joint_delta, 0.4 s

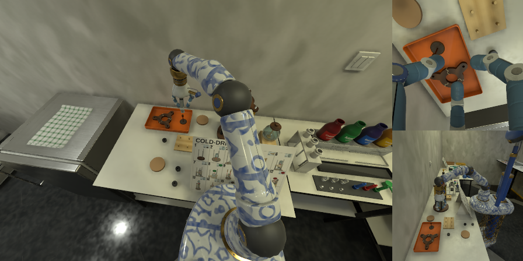R joints -22 47 19 59 -15 76 -90, 562 308 232, 0 -1 -100, -63 78 -1, 37, tips 0 -27 147, 23 13 147, -23 13 146. Torso joints 580. Base. Head 8 53. Camera 14 162 775, 59 8 -80, 14 -99 0

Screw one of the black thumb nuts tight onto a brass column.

R438550510530476425509502t500500500i501501500m499501500 B500500500
